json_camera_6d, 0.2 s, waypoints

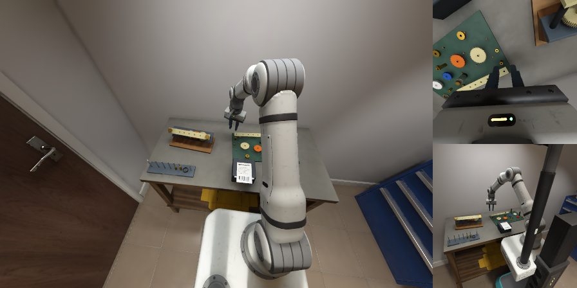R 102 -99 862, 0 64 77, -90 -34 27, 25. Base. Head 8 51. Camera 746, 0 -63 -77
{"arm": {"position": [0.102, -0.099, 0.862], "rotation": [-0.435, 0.692, -0.577, -0.901, -0.337, 0.275], "gripper": 0.025}, "base": [0.000, 0.000, 0.000], "head": [0.133, 0.885]}

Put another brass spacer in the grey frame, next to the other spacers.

{"arm": {"position": [0.126, -0.087, 0.900], "rotation": [-0.360, 0.722, -0.591, -0.933, -0.281, 0.226], "gripper": 0.025}, "base": [0.000, 0.000, 0.000], "head": [0.131, 0.885]}
